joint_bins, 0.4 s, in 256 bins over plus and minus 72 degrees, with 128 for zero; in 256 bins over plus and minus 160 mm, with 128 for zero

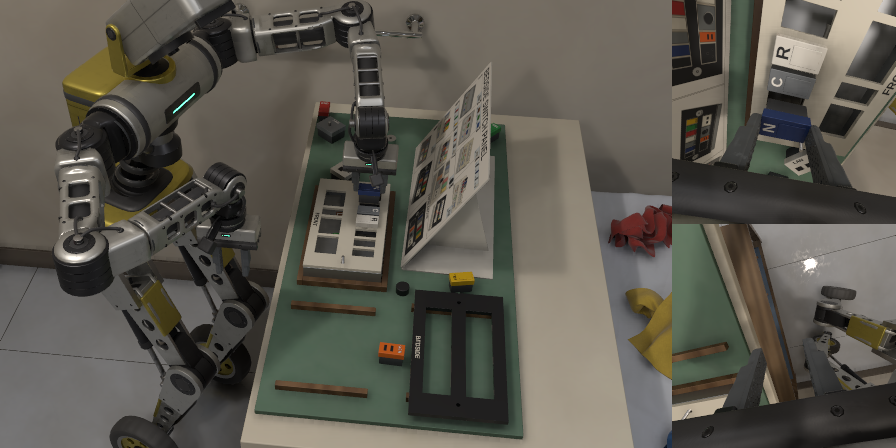R joints 95 55 -94 132 92 -88 -33, 320 -180 130, 0 0 -100, -94 -34 0, 40. L joints 100 34 -107 97 -85 92 -9, 441 181 114, -9 23 -97, -94 -34 0, 47. Torso joints 401. Base. Camera 1015 -1145 1311, -33 66 -67, 89 45 1

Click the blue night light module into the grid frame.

128 128 128 128 128 128 128 92 126 128 127 128 125 125 129 85 128 128 128 128
